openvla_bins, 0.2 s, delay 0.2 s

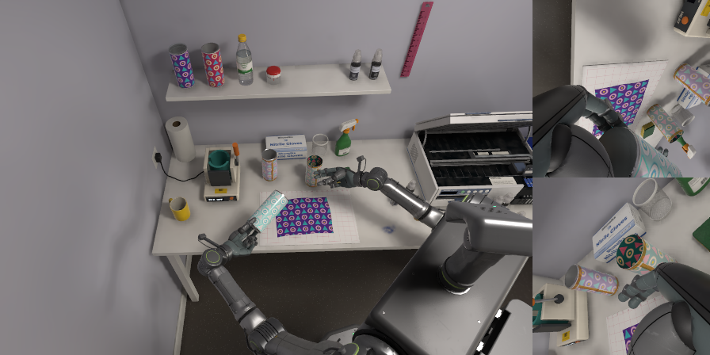R 230 7 1550, -97 24 11, 3 -30 95, 108, tips 18 -7 148, 28 118 149, 8 119 149, -12 48 78, -26 47 71. L -47 183 1401, 68 -69 22, -12 -41 -90, 62, tips 18 -20 148, 29 -98 149, 7 -102 149, -12 -51 67, -26 -49 60. Camera 1446, -3 -62 -79

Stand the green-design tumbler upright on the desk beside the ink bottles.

118 140 113 110 109 139 241 128 128 128 128 128 128 128 128 128 128 128 128 128 128 128 128 128 128 128 128 128 106 128 128 128 128 128 128 128 128 128 128 128 128 128 128 128
